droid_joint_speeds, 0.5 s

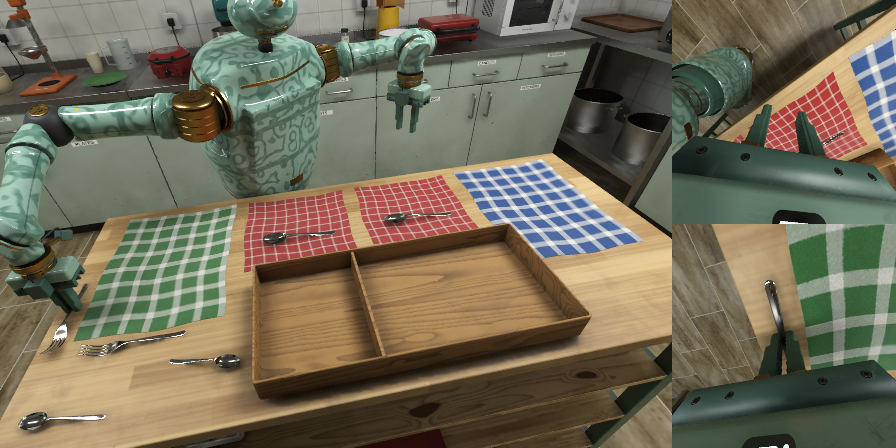R joints 94 134 -101 100 118 -85 -149, 115 -670 12, 0 0 -100, 66 75 0, 8. L joints 110 52 -81 122 145 -123 23, 429 209 160, 0 -1 -100, 100 -3 0, 34. Torso joints 227. Base. Camera 896 -669 606, -51 58 -63, 78 62 -6

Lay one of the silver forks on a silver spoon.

[-0.23, 0.04, 0.34, 0.07, 0.26, -0.16, 0.18, 1.00, 0.00, 0.00, 0.00, 0.00, 0.00, 0.00, 0.00, 0.69, 0.000, 0.000, 0.000, 0.000]
